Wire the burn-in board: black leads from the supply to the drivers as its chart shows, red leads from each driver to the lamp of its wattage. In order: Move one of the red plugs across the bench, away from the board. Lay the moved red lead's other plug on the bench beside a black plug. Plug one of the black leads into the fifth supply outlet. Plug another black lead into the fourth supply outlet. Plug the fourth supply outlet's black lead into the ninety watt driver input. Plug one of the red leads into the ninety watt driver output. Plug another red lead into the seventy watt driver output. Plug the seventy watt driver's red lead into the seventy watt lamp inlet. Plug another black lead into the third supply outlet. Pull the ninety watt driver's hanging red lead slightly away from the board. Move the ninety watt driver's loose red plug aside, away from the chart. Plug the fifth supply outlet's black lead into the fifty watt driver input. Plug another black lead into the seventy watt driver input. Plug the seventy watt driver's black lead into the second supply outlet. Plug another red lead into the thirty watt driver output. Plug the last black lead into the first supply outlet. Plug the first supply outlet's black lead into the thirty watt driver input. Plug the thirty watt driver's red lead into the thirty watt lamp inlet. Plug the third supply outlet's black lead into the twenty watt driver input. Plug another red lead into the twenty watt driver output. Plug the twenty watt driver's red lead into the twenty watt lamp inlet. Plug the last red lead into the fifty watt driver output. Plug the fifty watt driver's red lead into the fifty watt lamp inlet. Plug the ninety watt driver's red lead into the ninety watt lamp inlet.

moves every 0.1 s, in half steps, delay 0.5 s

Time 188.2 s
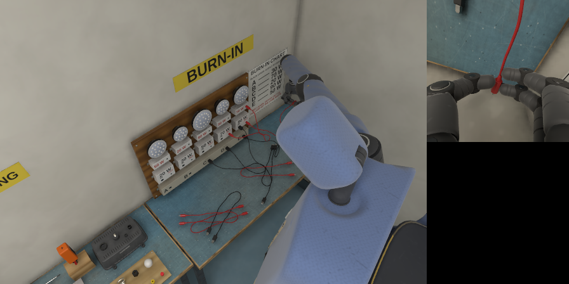C546 R602833637510599507418504556007t500484658i515515660m485513661e585712523

R503534486
R501520484
R503504486
hold
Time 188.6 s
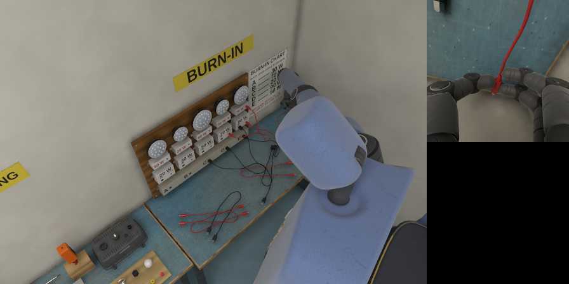C546 R602848638511599506421505561007t500484659i515515660m485513661e583724518

Rt500505497
Ri500497499e508500500
Rm500494497
hold
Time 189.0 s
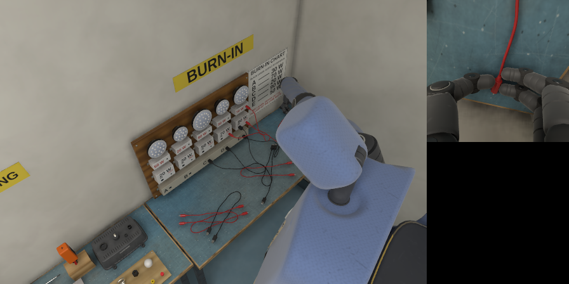C546 R602852637510599506421504562007t500484659i515514659m485513661e585729516

hold
Rt500504498i500498500m500495497
Rt500499499i500502500m500501498
Rt500494501i500507501m500507499
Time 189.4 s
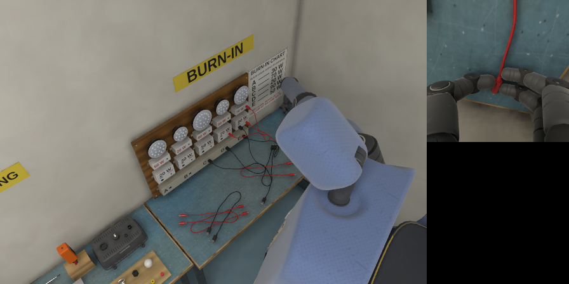C546 R602852637510599507421504562007t500484658i515514659m485513661e586728517

Rt500492501i500508501m500509499
R503496486t500492501i500509502m500509500
Ri500509503m500505500
Rt500496501i500508504
Ri500508504
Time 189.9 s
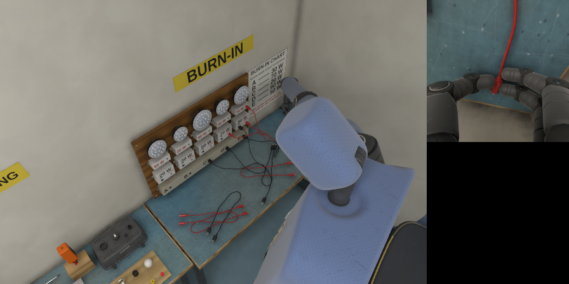C546 R602853637510599507421504562010t500482658i515515658m485515660e586728517

R500492486t500498500i500508504e500522489
R500484486i500508504e494530486
R501472487t500501500i500507504e490512493
R501454487e490476510
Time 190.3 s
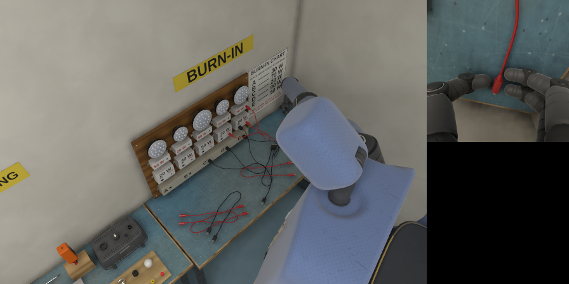C546 R602853637510599507421504562024t500475659i515520658m485523660e586729516

R503442483t500502500i500498500e495440526
R505446472501502499500i500495498e528400541
R505456460e566382544
R503464450500500497500e591400530
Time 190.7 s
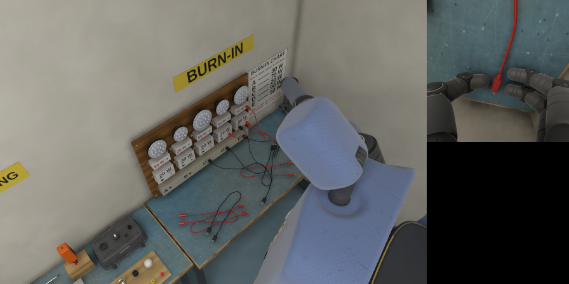C546 R602850638510599507421503562029t500474659i515528662m485523660e584733515

R503474442499498496500e584442508
R500480439499498496500e575472497
R499484432500498497500e580486492
R497488425500498497500e582492484
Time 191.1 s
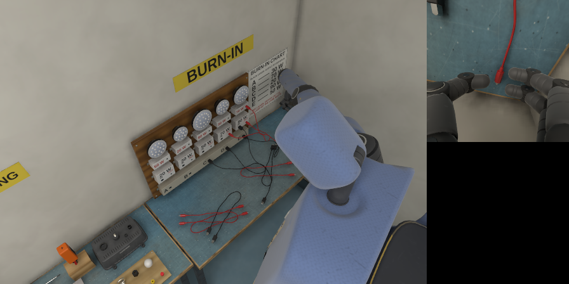C546 R602843636510599508422503562026t500476659i515524661m485523660e591712523

R497490414501498496500e580486483
R494492408501498496500e572482480
R496496410501498496500e558486483
R497506419500498497500
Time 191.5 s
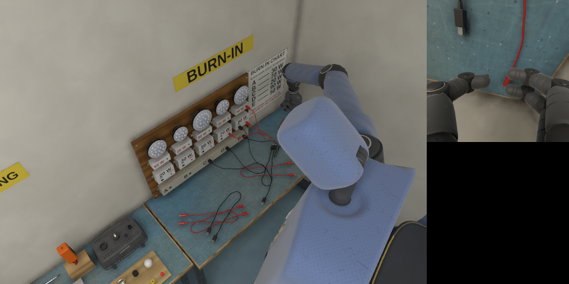C546 R602838625513599510421504561025t500476659i515524660m485523660e616698523

R497516436
R498522456500498500500
R498522473
R500518486
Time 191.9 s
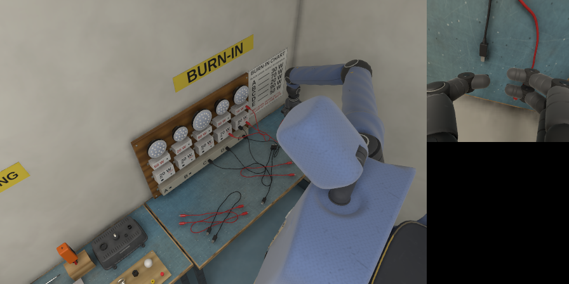C546 R600837608516598512420506560025t500476659i515524660m485523660e635692518

R500508494
hold
hold
hold
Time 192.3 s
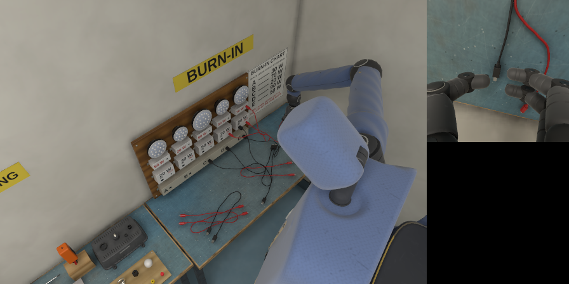C546 R600843597517598513419506559025t500476659i515524660m485523660e639692516

hold
hold
R500496500
hold
hold
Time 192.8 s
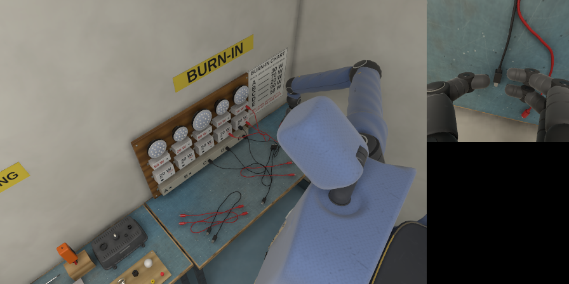C546 R600844597517598513419506559025t500476659i515524660m485523660e639693517

R501500496
R506516497500492500500
R508532497500484500500
R506536497
R501528499
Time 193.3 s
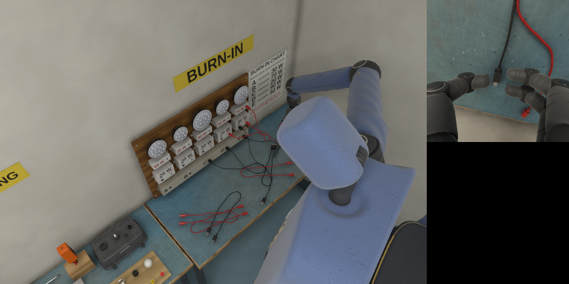C546 R600844598517598513419506559025t500476659i515524660m485523660e639693517

R500520497
R501516496
hold
R504510493500498497500
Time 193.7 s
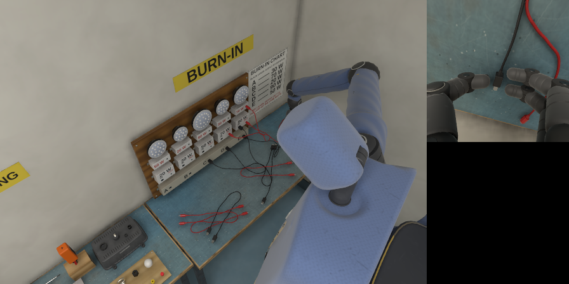C546 R601850598516598513415506553025t500476659i515524660m485523660e637696517

Ri500502504
Ri500502505
Rt500503500i500500505m500496501
R504502496t500505500i500499504m500495500
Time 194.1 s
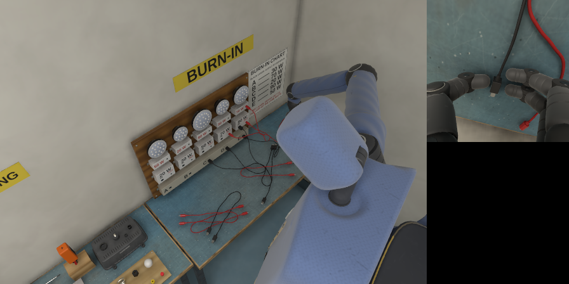C546 R601852598515598514416505554024t500476659i515522657m485523660e636697517

R504498496i500499503m500495500
R504504496t500504500i500498503m500495500
R504510496t500503500i500497502m500495500
R504512496t500503500m500495500
Rt500503500m500495500
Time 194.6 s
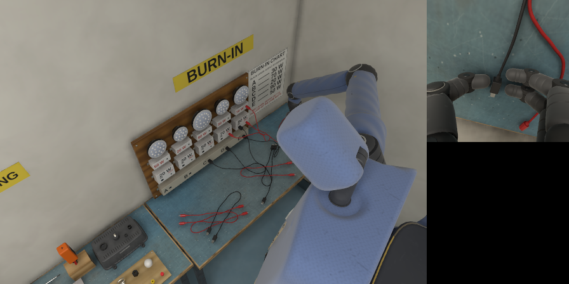C546 R601852598514598514415505553020t500478659i515521658m485520660e636697517

Rt500498500i500498503m500500499
R508510494m500501500
Ri500502503
Rt500503498m500497499
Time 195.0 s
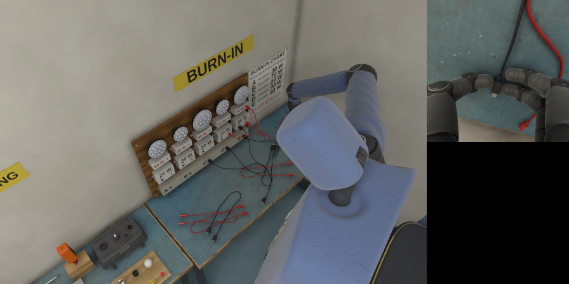C546 R600852599514598514415505553013t500482659i515519657m485515660e636697517

Rt500505498i500501502m500496498
Rt500506497i500499502m500495498
Rt500504498
Rt500505498i500497502m500494498
R507504493t500509495i500494501m500491496
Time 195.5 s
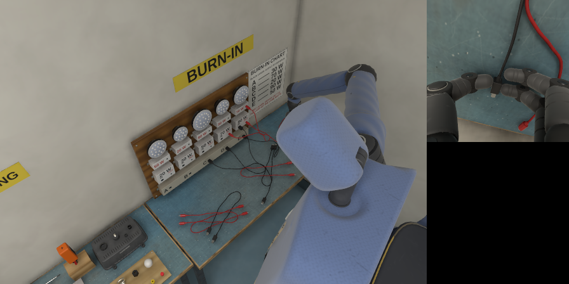C546 R600852599514598514415505553014t500480659i515519657m485515660e636697517

R507500493t500512493i500492499m500488494
R507496493t500513493
R507490487i500494500m500487494
R508470480501498499500t500513492i500495499
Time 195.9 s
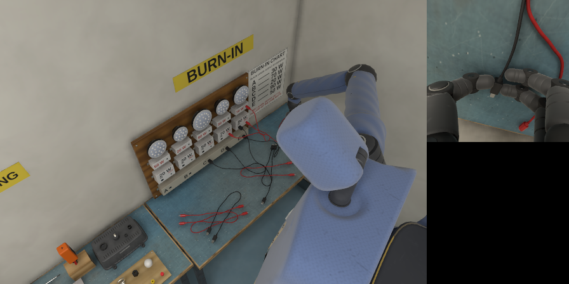C546 R600852599514598514415505553011t500483658i515520656m485514660e636697517

R509446473503498503500t500512493i500495499
R515424464506494506500t500510495i500497500m500488495
R518410453506490508500t500510494
R516400443509486511500t500512493i500495498m500486494
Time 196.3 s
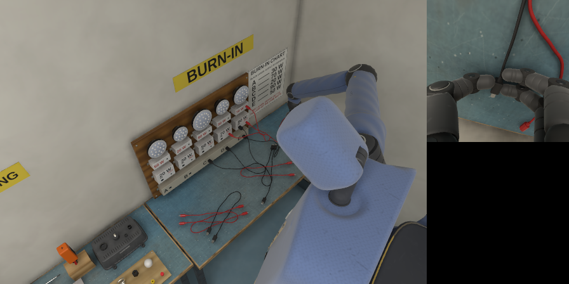C546 R601852598515598514415506553008t500484658i515515656m485515660e637697517

R513396435509484514500t500514492i500493497m500485493
R509398425509482517500t500514491m500484492
R503402419510480518500i500493497e608432423
R500410411510480521500t500515491e602440418
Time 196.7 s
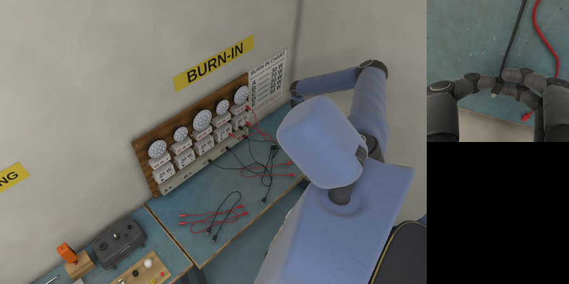C546 R603841592513598517413503550008t500485659i515515658m485515661e652686511

R494416405510478524500
R490424401509476525500
R485430397509474525500
R474436397509474528500
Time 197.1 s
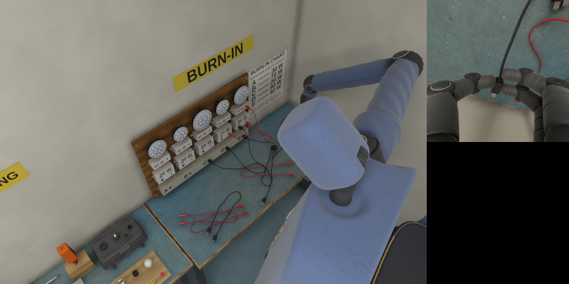C546 R605820579501597525408491539007t500485659i515514658m485515661e675671497

R466442397508474530500e561464414
R454450400506472531500e551476424
R443456403506472531500e541484437
R432464409505472532500e528492457
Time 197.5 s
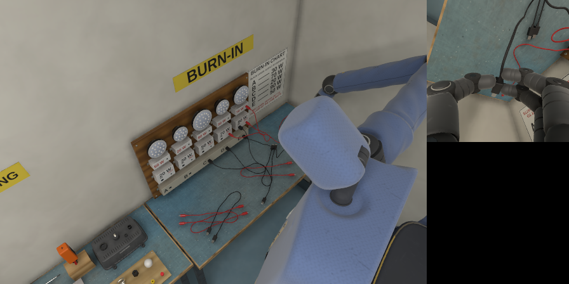C546 R603803560482593532406474523007t500485659i515514658m485515661e693659478

R422472414503470534500e517506474
R414478419502470532500e508516491
R407484424502470532500e499522510
R401488430499470533500e486532529
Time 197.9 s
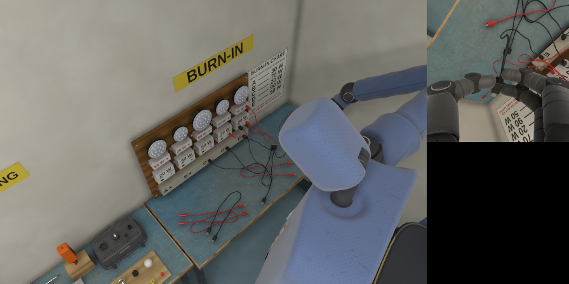C546 R594792539459585532410456503007t500485659i515514658m485515662e704652462

R398494435496470533500e477538544
R396498441496472533500e464542560
R393504447495472531500e450550574
R387508455493470533500
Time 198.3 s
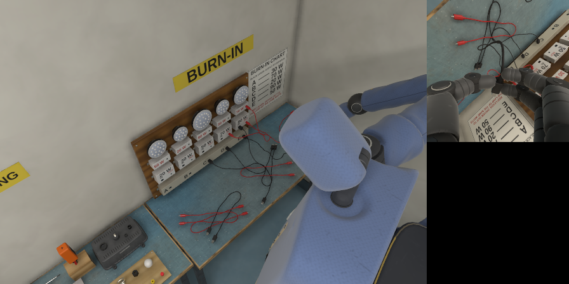C546 R575785520434571523425436483007t500485659i515514658m485515662e706654459

R388514464492472531500
R386520471492472528500
R386526479491474527500
R391530489491476524500t500513491m500484492
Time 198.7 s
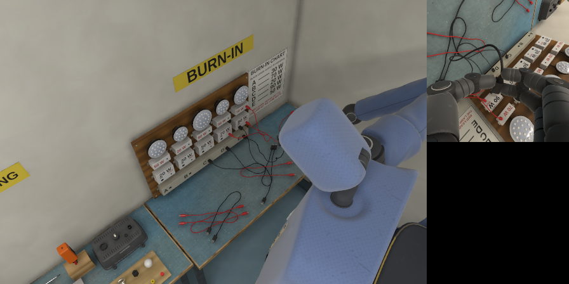C546 R553785507417555506445421472007t500485659i515514658m485515662e700662470

R397532495489478523500t500515490i500493496m500483491
R402534503490480521500
R404538510490482519500t500513491i500494497m500484492e359560580
R404542516490482519500t500515491i500493497m500483492
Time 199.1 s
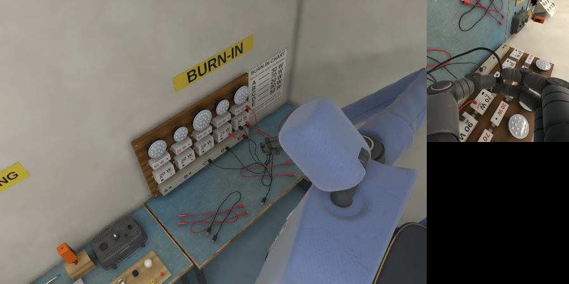C546 R533787502409540489465412469007t500485659i515514658m485515662e681673491

R401542522490482519500
R403546523490484516500
R401544527489486514500t500513491i500494497m500484492
R404540533490488513500t500515491i500493497m500483492e376602511
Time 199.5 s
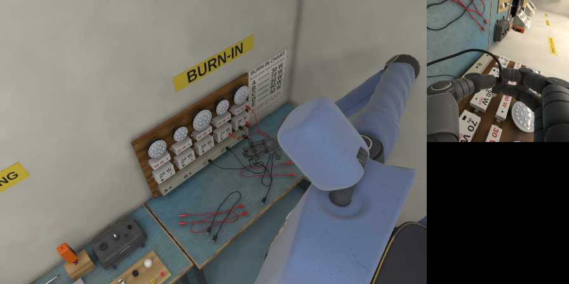C546 R509796502407522470486405472007t500485659i515514658m485515662e654685510

R414534534492490511500t500515490m500483491e391596500
R428526537493494507500e416584492
R445518536496498504500m500482491e439570488
R462510533
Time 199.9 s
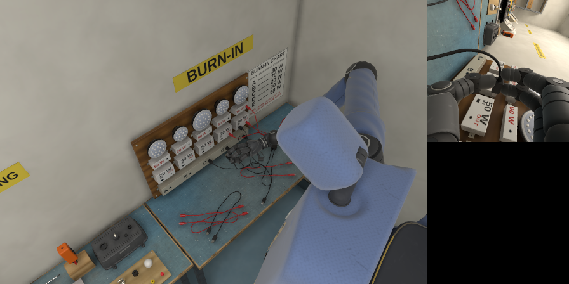C546 R489805508410508456501402479006t500485659i515514658m485515662e626702519

R478504523t500514491i500494497m500484492
R487500513500502500500i500495497
R494498506t500511493i500496498m500486493
hold
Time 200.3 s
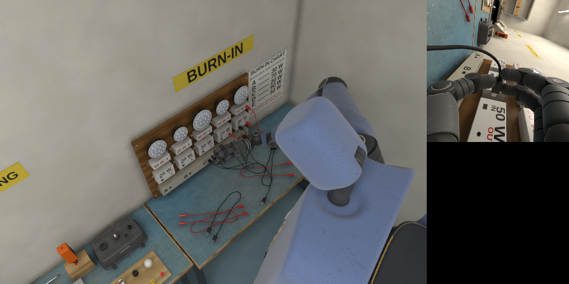C546 R475811515413501450508402484006t500485660i515513658m485515662e607718519

hold
hold
hold
R497496500504502504500
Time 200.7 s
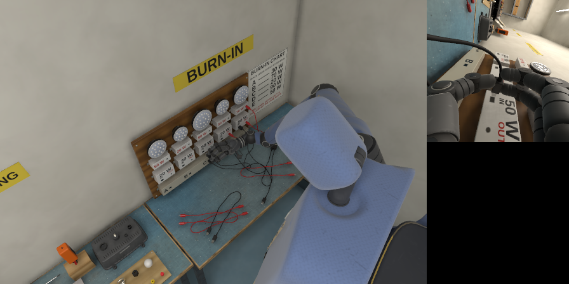C546 R470812519413500450509402484006t500485660i515514658m485515662e604721518

R493494504509502506500
R489494506
R489494506
R492498503
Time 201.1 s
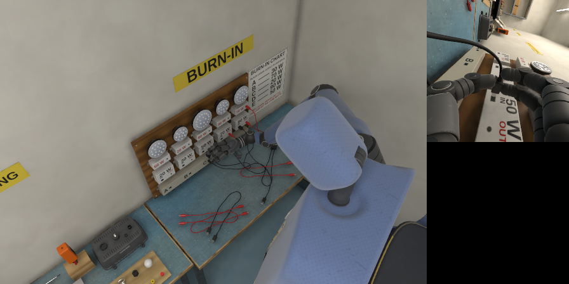C546 R470813520413500451508402484007t500485660i515514658m485515662e604721518

R492496503
R493494502
R493494502
R493496504
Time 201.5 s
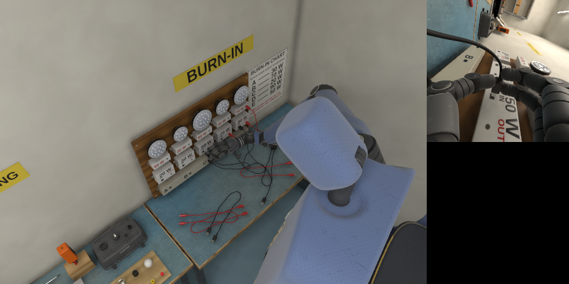C546 R468812521413500451511402481007t500485660i515514658m485515662e603722518

R493496504t500513492i500495498m500485493
Rt500514491i500494497m500484492
Rt500516490i500492496m500482491
hold
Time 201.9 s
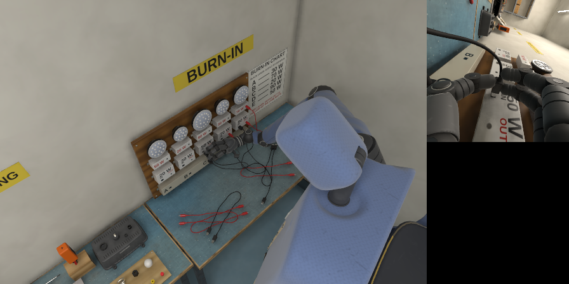C546 R467812522412500452510402481007t500485660i515514658m485515662e602722518

hold
R494494503
R492494509
R490494510
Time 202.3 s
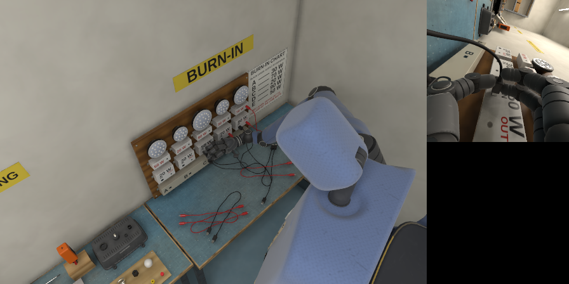C546 R466813523412500453510402481007t500485660i515514658m485515662e602723518

R489494509
R487494510
R486494512
R486492512
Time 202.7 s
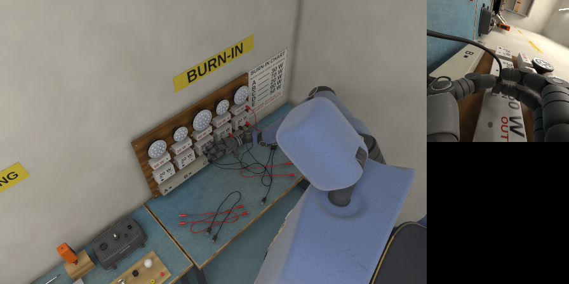C546 R466813524412500453510402481006t500486660i515513658m485515662e601723518

R489492509
R496492501
R500492497
R500494494
